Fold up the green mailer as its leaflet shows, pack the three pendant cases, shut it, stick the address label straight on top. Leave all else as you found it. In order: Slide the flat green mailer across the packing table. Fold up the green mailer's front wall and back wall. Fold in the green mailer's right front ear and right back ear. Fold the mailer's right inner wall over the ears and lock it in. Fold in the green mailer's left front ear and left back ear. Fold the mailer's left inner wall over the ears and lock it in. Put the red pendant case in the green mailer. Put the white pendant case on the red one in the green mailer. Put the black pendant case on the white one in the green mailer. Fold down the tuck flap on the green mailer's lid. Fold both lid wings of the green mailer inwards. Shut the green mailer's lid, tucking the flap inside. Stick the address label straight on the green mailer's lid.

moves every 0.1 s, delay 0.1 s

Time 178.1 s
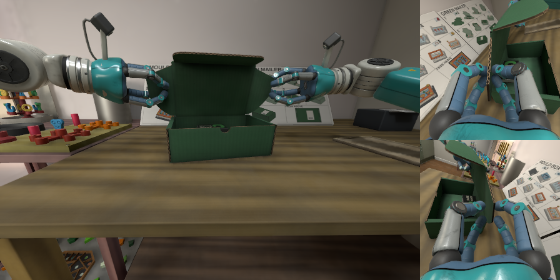C518 R541494353401509515517541590022t500482623i517500624m500517623r483500623e615512280 L471497340583512554553456428013t500514622i511500621m500488621r487500621e370489269 E500517

Rt500505500i494500500m500495500r506500500 Lt500503501i507500502m500495502r495500502
Rt500505500i500500499m500495500r506500500 Li502500500m500499500r499500500
R500499499t500505500i501500499m500494500r506500500 Lt500497500i497500500m500502500r503500500
Rt500505500m500494499r506500499 Lt500494500i494500500m500506500r506500500
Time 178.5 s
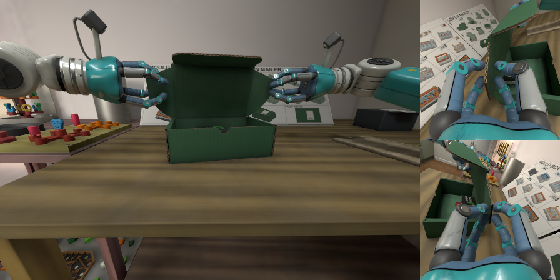C518 R541494353401509515517541590011t500488623i514500624m500512624r490500624e615512280 L471496340583509556554459426025t500519624i520500623m500481623r481500624e369494266 E500517

Rt500505500m500499499 Lt500494500r506500500
Rt500505500r501500499 Lt500494499i494500499m500506499r507500499
Rt500505500 Lt500494499i494500499m500506499r507500499
Rt500508495i487500494m500485493r515500492 Lt500494500i496500500m500506500r506500500
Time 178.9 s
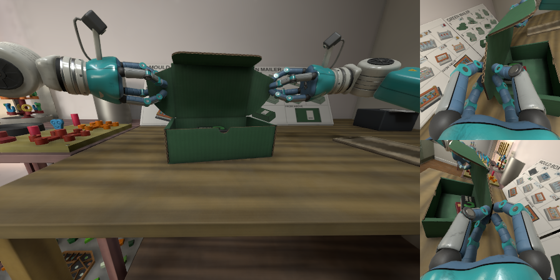C518 R541494353401509515517541590005t500493624i515500623m500512624r491500624e615512280 L471496340583509556554459426011t500512623i514500624m500487623r488500623e369494266 E500517

Rt500520485i470500480m500469477r531500476 Li500500499r505500500
Rt500529472i461500463m500459459r540500457 Lt500495500i500500499m500501500r500500499
Rt500529472i462500463m500460457r541500453 Lt500491495i485500492m500513492r514500492
Rt500528474i464500465m500461459 Lt500480485i468500478m500530476r530500476
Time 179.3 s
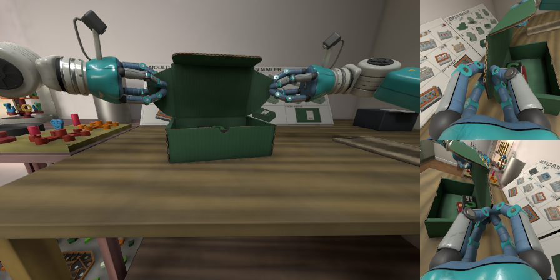C518 R541494353401509514517541590000t500495622i510500621m500508622r493500623e615512280 L471496340583509556554459427004t500507624i514500623m500490624r490500624e369494266 E500517

R500498499i465500466r541500454 Lt500471473i459500461m500540458r540500459
Rr541500453 Lt500471472i461500461m500539458r540500457
Ri466500467 Lt500472473i462500462m500538459
hold
Lt500472474
Rt500525478i468500471m499464465r539500458 Lt500474477i464500467m500536464r537500463
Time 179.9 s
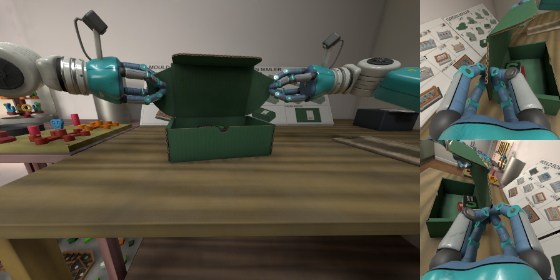C518 R541494353401509514517541590000t500495622i510500621m500508622r493500623e615512280 L471496340583509555554458427000t500505622i509500622m500492622r493500622e369494267 E500517

Rt500513491i483500489m499480487r522500485 Lt500487491i481500488m500520487r520500486
Rt500499500i500500501m500500501r499500500 Lt500501500i501500500m500500501r499500500
Rt500499500i501500500m500502500r498500500 Lt500502500i502500500m500498500r498500500
Rt500498499i502500499m500502499r497500499 Lt500502500i503500500m500497500r497500500
Rt500497499i503500499m500503499r496500500 Lt500503500i503500500m500497499r497500500
Rt500489500i510500500m500510500r489500500 Lt500510500i509500500m500491500r490500500
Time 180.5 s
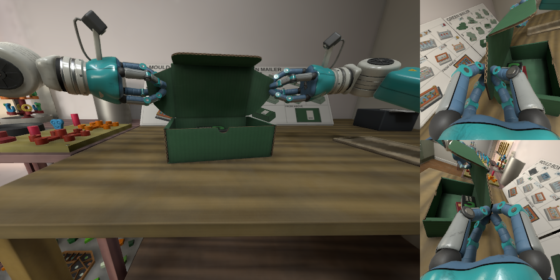C518 R541494353401509515517541590005t500492623i513500622m500510623r490500623e615512280 L470496340583509556554459427005t500508622i512500622m500490623r490500623e369494266 E500517

Rt500487501i512500501m500512501r488500500 Lt500512500i511500500m500490500r489500500
Rt500491501m500507501r492500500 Lt500508500m500493500r492500500
Ri505500501r497500500 Li503500501m500497501r497500501
Ri499500501 Li498500501
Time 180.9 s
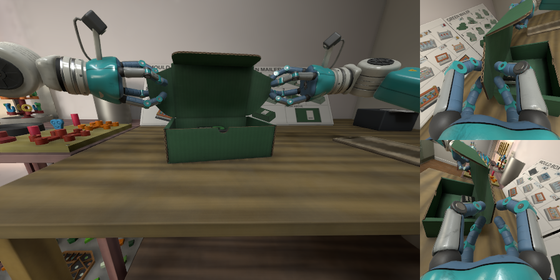C518 R541494353401509515517541590026t500480623i523500622m500520623r480500623e615512280 L471496340583509556554459427025t500519623i521500622m500481622r481500623e369494266 E500517

R497499499t500501500i496500500 L498498498t500500501
R493498499 L495498496i498500500
R491498499i497500500 L493498495
R491498499 L493498495
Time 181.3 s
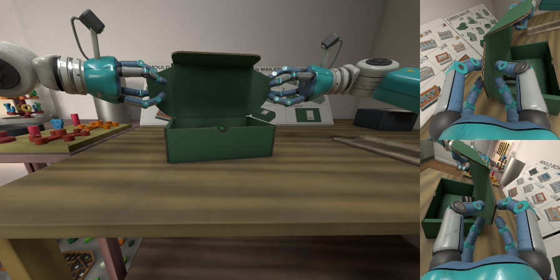C518 R540494353401509515517541590026t500480623i521500623m500520623r480500623e615513280 L469496339583509556554459427026t500520623i520500623m500481623r480500624e368493266 E500517

R494498499 L495498496
hold
hold
R500499499t500501500i498500500m500498500r502500500 Lt500498500m500502500r503500500
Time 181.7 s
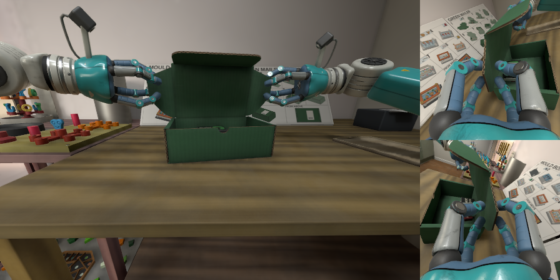C518 R537494353401509515517541590026t500481623i520500623m500520623r480500623e614513281 L467496338583509556554459427026t500520623i520500623m500481623r480500624e366491264 E500517

Rt500505500i495500500m500495500r505500500 Lt500494500m500506500r506500500
Rm500495500
Rt500505500i495500500m500495500r505500500 Lt500494500m500506500r506500500
Rt500505500i499500500m500495500r505500500 Lt500494500m500506500r506500500
Rt500505500m500495500r505500500 Lt500494499m500507499r506500499
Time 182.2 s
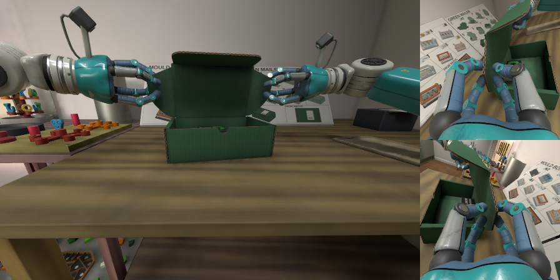C518 R537494353401509515517541590016t500486623i516500624m500515623r484500623e614513281 L467496338583509556554459427015t500514624i520500623m500485624r486500624e367491264 E500517

Rt500505500m500494500r505500500 Lt500494499m500501499r507500499
Rt500505500m500494500r506500500 Lt500495500r506500500
Rt500505500m500493499r506500500 Lt500495500r501500499
Rt500501500m500499499 Lt500498499i496500499m500505498r505500497
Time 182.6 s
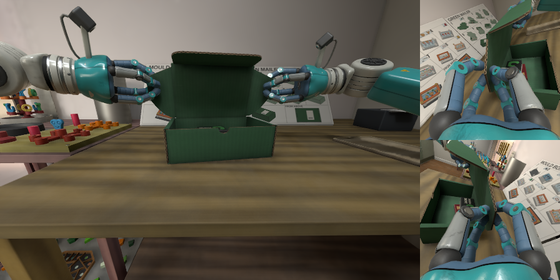C518 R537494353401509515517541590006t500491623i516500623m500511624r489500624e614513281 L467496338583509556554459427006t500507623i520500623m500488624r491500624e366491264 E500517

Rt500509494i485500493m500483490r515500491 Lt500486489i477500488m500524485r523500483
Rt500521483i469500478m500467473r530500474 Lt500475478i464500473m500537468r536500466
Rt500529473i460500462m500458455r539500455 Lt500471472i464500467m500540458r540500456
Ri463500464m500459454r540500454 Li467500470m500539459
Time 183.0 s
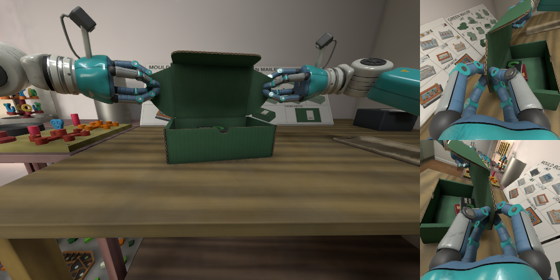C518 R537494353401509514517541590001t500495622i511500622m500509623r492500624e614513281 L468496338583509555554459426000t500505622i512500620m500491622r493500622e367491264 E500517

Ri465500467m500460456r539500456 L498499499t500473474i468500471m500538460
Rt500527476i466500467r539500455
Lt500473475
hold
R502498500499503501500 L498499501499500499500
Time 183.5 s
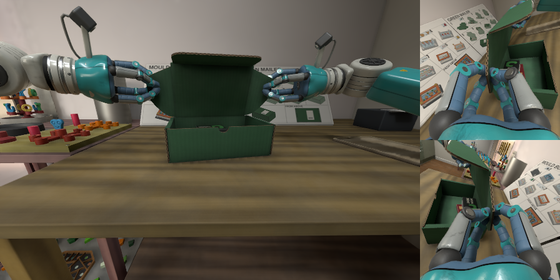C518 R536494353401509514517541590000t500495621i509500621m500508623r493500623e614513281 L468496338583509555554459426000t500504621i511500620m500492622r493500622e367491264 E500517

R501497499498506501500 L498498504498500498500
R501497498496509501500 L498498507496500497500
R501498498494511502500 L497498509495500497500i469500472r540500455
R501498498494511502500 L500498511495501497500
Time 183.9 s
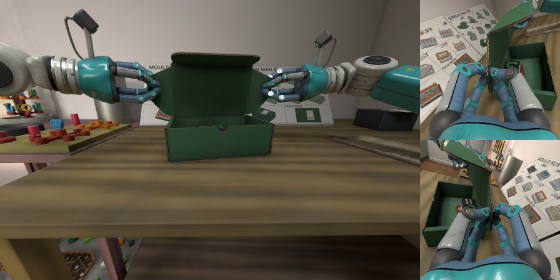C518 R536494353403509521523544587000t500495621i509500621m500508623r493500623e616513279 L467496340583509555552455428000t500504621i511500620m500492622r493500622e367486265 E500517

R501497499495510502500 L500498511495502497500
R501497498496509502500t499527476i466500468m499460456 L496497512496503497500e513456512
R500497498496508502500 L494496514497505498500e516459513
R501498499497506501500t499527476i466500469m499460456 L495497514498507499500i470500474m499538461e516473513
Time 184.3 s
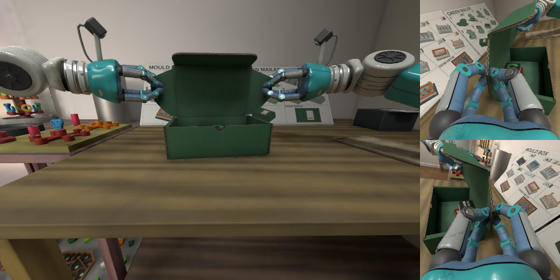C518 R536494352406509534533552579000t500495621i509500621m500508623r493500623e621513275 L467496345585509552548447430000t500504621i511500620m500492622r493500622e371469271 E500517

R503499500498505501500t499527476m499460456r539500455 L497499511498506499500e512487510
R503497500499504501500t499527476m499460456r539500454 L498498506499504499500
R502498499t499527476m498460456 L498499502
R502498499t499527476m498460456 Lt499473475m499538461r540500454
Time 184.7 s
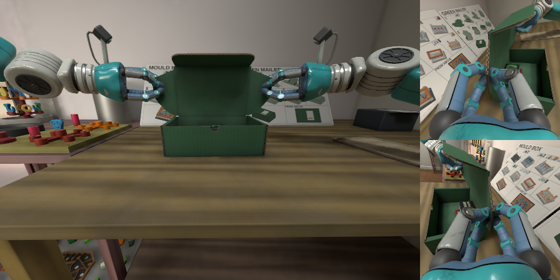C518 R536494352409509539538555575000t500495621i509500621m500508623r493500623e623511273 L466496350589509544541445427000t500504621i510500620m500492622r493500622e376461276 E500517

Rt499527476m498460456
Rt499526476m498460456 Lt499473474m499538461r540500453
Rt499526476i467500469m498460456e504496499 Lt499473474m499538461
Rt499526477m498460456e510486499 Lt499473474m498538461
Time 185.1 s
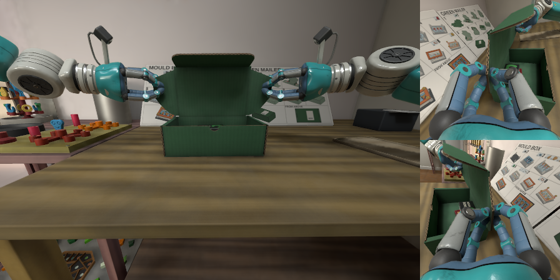C518 R536494352409509540538555574000t500495621i509500621m500508623r493500623e623511273 L466496350590509543541445427000t500504621i511500620m500492622r493500622e377461276 E500517

Rt499526477i467501470m498460456e512478500 Lt499473475i470500475m498538462
Rt499526476m498460455r539500453e512476499 L498498499t499473475m498538462
Rt499526476m498460455e510476500 Lt499472475m498538462
Rt498526476m498460455e508478500 Lt499472474m498538461r540500452
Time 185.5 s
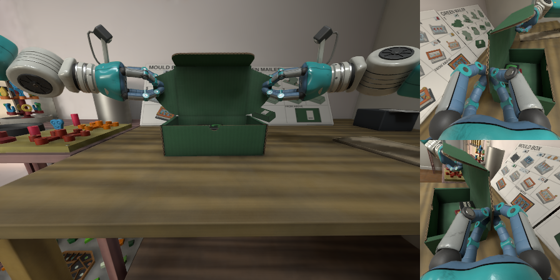C518 R536493352409509540538555574000t500495621i509500621m500508623r493500623e627503274 L466495350590509543541445427000t500504621i510500620m500492622r493500622e377460276 E500517

Rt498526476m498460455e507479500 L498499499t499472474m498538461
Rt498526476m498460455r539500452e505484500 Lt499472474m498538461
Rt498526477i468501471m498460455 Lt499472474m498538461
Rt498526477m498460455 Lt499472474m498538461r540500451
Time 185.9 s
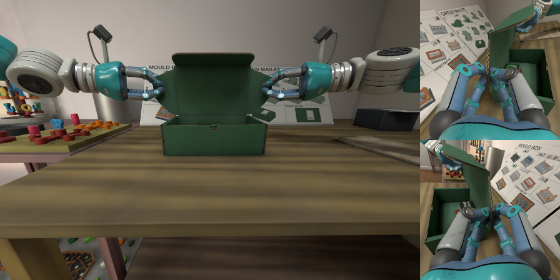C518 R536493352409510540538555574000t500495621i509500621m500508623r493500623e630494274 L466495350590509543541445427000t500504621i510500620m500492622r493500622e377460276 E500517

Rt498526476m497460455 Lt499472474i471499475m498538461
Rt498526477m497460455r540500451 Lt499472474m498538461
Rt498526477i468501472m497460455 Lt499472475i471499476m498538462
Rt498526477i468501472m497460455 Lt499472474m498538461e501496500
Rt498526477i468501472m497460455 Lt499472474m498538461r540500450e505490502
Rt498526477i468501472m497460455r539500452 L499499499500500500500t499472474m498538461e506488502
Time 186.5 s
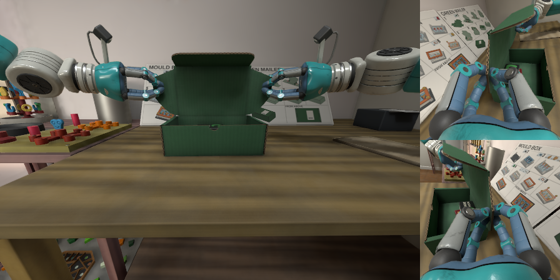C518 R536494352409510540538555574000t500495621i509500621m500508623r493500623e630494274 L466495350590509543541445427000t500504621i510500620m500492622r493500622e377460276 E500517

Rt498526477m497460455 L498499499t499472474m498538462e506489502
Rt498526477i468501473m497460455r539500451 Lt499472474i471499477m497538462
Rt498526477i469501473m497460455 Lt498472474i472499477m497538462
Rt498526477i469501473m497460454r540500450 Lt498472474i472499477m497538462r540500449
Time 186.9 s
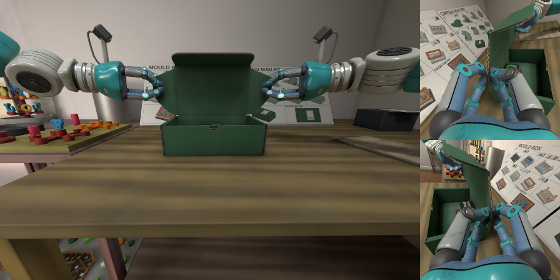C518 R536494352409510540538555574000t500495621i509500621m500508623r493500623e630494274 L466495350590509543540445427000t500504621i510500620m500492622r493500622e379455277 E500517

Rt498526477i469501473m497460454 Lt498472474i472499477m497538462
Rt498526477i469501473m497460454r539500451 Lt498472474i472499477m497538462
R503497500500501501500t498526477i469501473m497460454 L499499499500499499500t498472474i472499478m497538462
R502498499500504501500t498526477m497460454 L499499498499496499500t498472474i472499478m497538462
R501498498499507501500t498526477i469501474m497460454 L499499497499492499500t498472474i472499478m497538462
R499498497499509501500t498526477i469501474m497460454 L500499496499489498500t498472474i472499478m497538462r540500448
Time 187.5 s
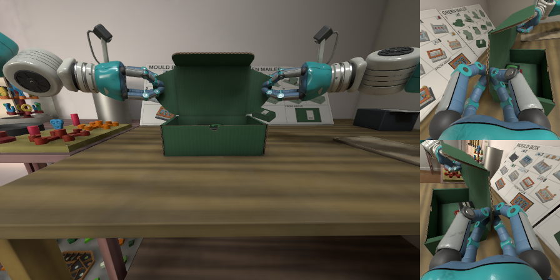C518 R536494352410509543540556573000t500495621i509500621m500508623r493500623e630493274 L466495350588509546543444429000t500504621i510500620m500492622r493500622e379455276 E500517

R499498498498510502500t498526477i469501474m497460454r540500449 L500499496498488498500t498472474i473499478m497538462
R499498498498511502500t498526477i469501474m497460454 L501499495498488498500t498472474i473499478m497538462e491511494
R498498497498512501500t498526478i470501475m497460454 L502499493498488498500t498472474i473499479m497538462e499497498
R497498496499513501500t498526478i470501475m497460454 L503499493498487498500t498472474i473499479m497538462e504488501
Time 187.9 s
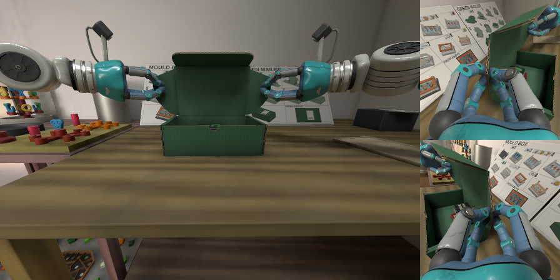C518 R535494351417509555549559565000t500495621i509500621m500508623r493500623e632487273 L467495349580508560552441439000t500504621i510500620m500492622r493500622e374461274 E500517

R497498495499514502500t498526478i470501475m497460454 L504499494498485498500t498472474i473499479m497538462
R496499495498516503500t498526478i470501475m497460454 L505500495498484498500t498472474i473499479m497538462r540500447
R495499495498518502500t498526478i470501476m497460454r540500448 L506500495498483498500t498472474i473499480m497538462
R494499495498518502500t498526478i470501476m497460454r540500446 L506500495498483497500t498472474i474499480m497538462
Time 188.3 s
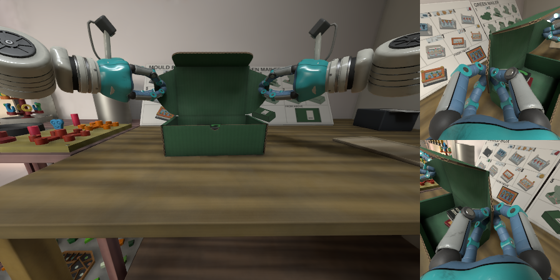C518 R534494350430508571560562551000t500495621i509500621m500508623r493500623e631471275 L468496347565508576563438453000t500504621i510500620m500491622r494500622e379454276 E500517

R493498495498518502500t498526478i470501476m496460454 L507499496498483497500t498472474i474499480m497538462
R492499497498518503500t498526478i471501476m496460454 L508499497498483497500t498472474i474499480m497538462
R491499498498518503500t497526478i471501477m496460454r540500448 L508499498497483497500t498472474i474499480m497538462
R491498499497517502500t497526478i471501477m496460454 L509500500497483497500t498472474i474499480m497538462r540500446
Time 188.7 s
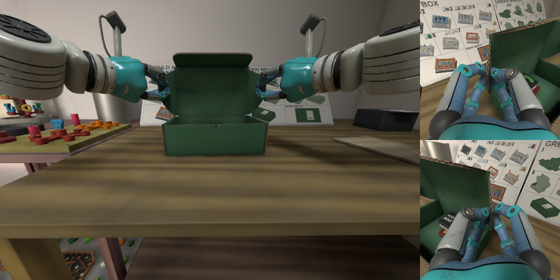C518 R532494349451509587569565532000t500495621i509500621m500508623r493500622e624465282 L471496346544509589571435472000t500504621i510500620m500491622r494500622e388451282 E500517

R490498500497517502500t497526478i471501477m496460454r540500447 L509500501497483497500t498472474i475499481m497538462
R490497501497517502500t497526478i471501477m496460453r540500446 L509500501496484498500t498472474i475499481m497538462
R490498502497517503500t497526478i471501477m496460453 L510500502496484497500t498472474i475499481m496538462e534499515
R490498502498517503500t497526478i472501477m496460453r540501447 L510501502497484496500t498472474i475499481m496538462
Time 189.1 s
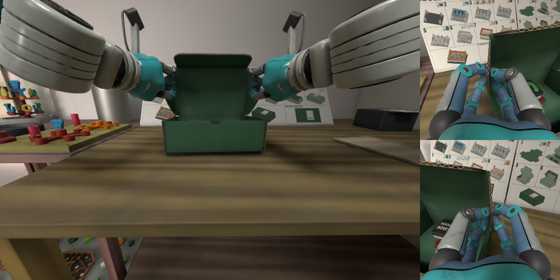C518 R529494349475513596573567510000t500495621i509500621m500508623r493500622e612466291 L473496347520513597574433493000t500504621i510500620m500491622r494500622e400450290 E500517

R490500501499516503500t497526478i472501478m496460453 L510503502499484496500t498472474i475499482m496538462
R490502500500514504500t497526478i472501478m496460453 L510505501500486495500t498472474i476499482m496538462
R492506497501511504500t497526478i472501478m496460453 L508509497500490495500t498472473i476499482m496538462
R495512492502505503500t497526478i472501479m496459453r539501449 L505515493501496496500t498471472i476499482m497539459r539500458
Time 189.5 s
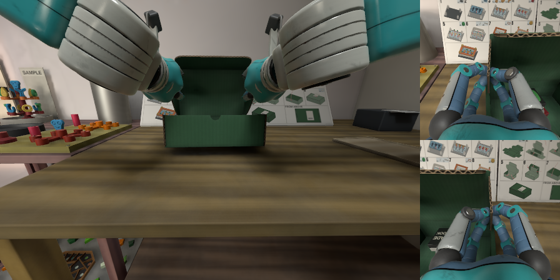C518 R526495350497513599571570493000t500495621i509500621m500508623r493500622e599469298 L476497348498512599571430510000t500505621i510500620m500491622r494500622e414452296 E500517

R497517489503501502500t497526478i472501479m496459453r539501450 L503520490503500497500t498471472i476499483m497539459
R498519488503499502500t497525478i473501479m496459452r539501450 L502523489503501498500t498471472i477499483m497539458r538500458
R498517490502499502500t497525478i473501479m496459452r539501450 L501521490501501498500t498471471i477499483m497539458
R499514492t497525478i473501479m496459451r539501450 L501518493t498471472i477499484m497539458
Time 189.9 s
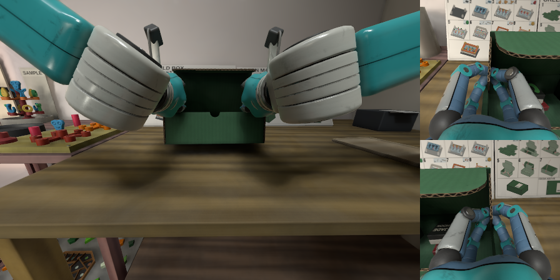C517 R526501346501507600570571494000t500495621i509500621m500508623r494500622e594475301 L477502344495506600570429508000t500505621i509500620m500491623r494500622e419458299 E500517

R498511496499499501500t497525478i473501479m496459451 L501514496t498471472i478499484m497539458
R498507499t497525479i473501480m496459451 L501511500t498471472i478499485m497539458
Rt497525479i473501480m496459451r539501450 Lt498471472i478499485m497539457
Rt497525479i473501480m496459451r539501450 Lt498471472i478498485m497539457
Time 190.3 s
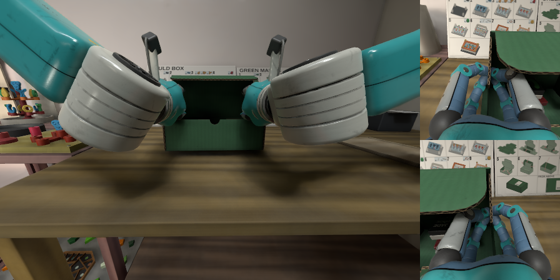C517 R526504343501505600569572496000t500495621i509500620m500508623r494500622e593478301 L477505341495504600569428506000t500505621i509500619m500491623r494500622e421461300 E500517

Rt497525480i474501481m496459451r539501450 Lt498471472i479498486m497539457
R499504500t497525480i474501481m496459451r539501450 L501507500t498471472i479498486m497539457
R499504495t497525480i474501481m496459451r539501450 L501507496t498471472i479498486m497539456
R499503491t497525479i474501481m496459450r539501450 L501507492t498471472i479498486m497539456
R499502489t497525479i474501481m496459450 L501506489t498471472i480498486m497539456
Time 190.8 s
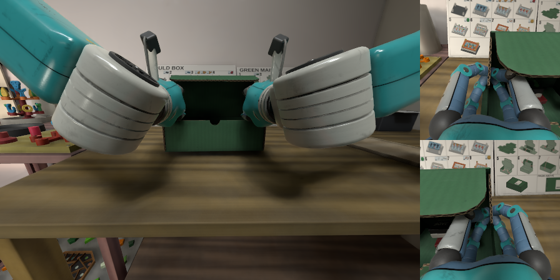C517 R526504342501505600569572496000t500495621i509500621m500508623r494500622e593478301 L477505340495504600570428507000t500505621i509500619m500491623r494500622e421461300 E500517

R499501491t497525479i474501481m496459450 L501505491t498471472i480498487m497539456
Rt497525480i474502482m496459450r539501450 L501505496t498471472i480498487m497539456
Rt497525480i475502482m496459450r539501450 Lt498471472i480498487m497540455
Rt497525480i475502482m496459450r539501450 Lt498471472i481498487m497540455
Rt497525479i475502482m496459449r539501449 Lt498471472i481498488m497540455
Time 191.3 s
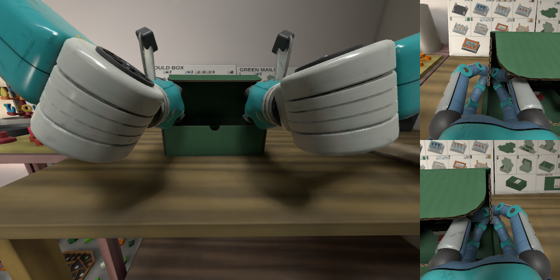C518 R526504338500505600570572496000t500495621i509500621m500508623r494500622e593478301 L477506337495505600570429507000t500505621i509500619m500491623r494500622e422462300 E500517

Rt497525479i475502482m496459449r539501449 Lt498474477i487498493m496537463r535500465
Rt497525480i475502483m496459449r539501449 L501504498497502499500t498477481i494498498m495533470r531500472
Rt497524480i475502483m496459449r539501449 Lt499486491i497499499m498521486r520500487
Rt497524480i476502483m496459449r539501449 L500504498497503499500t500498499i499500500m500502499r502500499
Rt497524480i476502483m496459449r539501449 Lt500501500i501500500m500499500r499500500
Rt497524480i476502483m496459449r539501449 L499503498498502499500t500502500i502500500m500497500r498500500
